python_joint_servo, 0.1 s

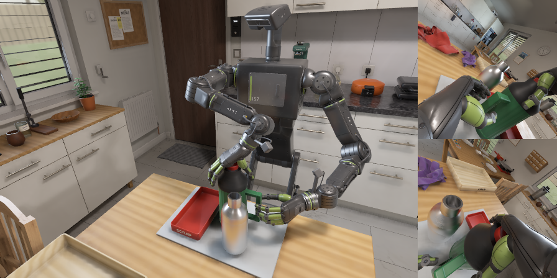R joints 94 -1 -105 79 70 -102 134, 507 9 191, 1 1 -100, 58 -82 0, 96, tips 15 -23 117, 21 115 119, 4 116 119, -12 116 116, -28 113 96. L joints 12 33 -24 87 119 -34 -3, 501 115 130, 1 -99 -15, -100 -1 0, 39, tips 15 -20 124, 21 -73 125, 4 -75 125, -12 -77 122, -27 -79 109. Torso joints 463. Base. Camera 1141 280 703, -78 -43 -45, -46 88 -5
right.servo_j([1.637, -0.024, -1.834, 1.374, 1.223, -1.773, 2.345])
right.gripper.move(0.096)
right.move_thumb(0.015, -0.023, 0.117)
right.move_index(0.021, 0.115, 0.119)
right.move_middle(0.004, 0.116, 0.119)
right.move_ring(-0.012, 0.116, 0.116)
right.move_little(-0.028, 0.113, 0.096)
left.servo_j([0.206, 0.583, -0.414, 1.526, 2.080, -0.594, -0.045])
left.gripper.move(0.039)
left.move_thumb(0.015, -0.020, 0.124)
left.move_index(0.021, -0.073, 0.125)
left.move_middle(0.004, -0.075, 0.125)
left.move_ring(-0.012, -0.077, 0.122)
left.move_little(-0.027, -0.079, 0.109)
torso.move(0.463)
base.move(0.000, 0.000, 0.000)

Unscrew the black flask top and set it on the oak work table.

right.servo_j([1.632, -0.024, -1.837, 1.368, 1.221, -1.768, 2.343])
right.move_thumb(0.016, -0.022, 0.118)
right.move_index(0.021, 0.116, 0.117)
right.move_middle(0.004, 0.117, 0.119)
right.move_ring(-0.012, 0.117, 0.115)
right.move_little(-0.028, 0.113, 0.095)
left.servo_j([0.209, 0.582, -0.416, 1.523, 2.080, -0.594, -0.044])
left.gripper.move(0.043)
left.move_thumb(0.015, -0.017, 0.125)
left.move_index(0.021, -0.076, 0.126)
left.move_middle(0.004, -0.077, 0.125)
